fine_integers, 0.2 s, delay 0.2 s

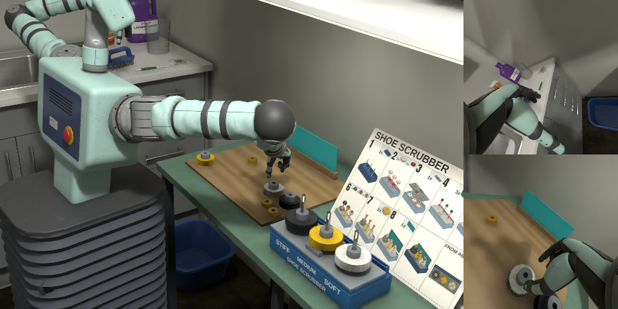R 475 -255 84, -2 21 -98, 100 5 -1, 27, tips 13 12 104, 12 67 105, 6 37 62. L 380 451 342, 0 0 -100, -76 -65 0, 81, tips 13 10 103, 18 -89 104, 3 -90 105. Base. Camera -543 -1285 862, 57 69 -45, 78 -63 2
47544,-25531,8440,-20539,-21522,-2160,2739,1299,1200,10438,1224,6691,10544,562,3706,6204,38028,45097,34242,28480,-13228,-20,8060,1273,1031,10332,1782,-8904,10426,341,-8953,10525,0,0,0

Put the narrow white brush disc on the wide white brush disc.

47608,-25646,8072,-20575,-21547,-2187,2763,1266,1132,10437,1227,6662,10544,563,3706,6151,37976,45058,34274,28488,-13236,-26,8060,1269,1031,10332,1784,-8904,10426,339,-8953,10525,-2,-5,2
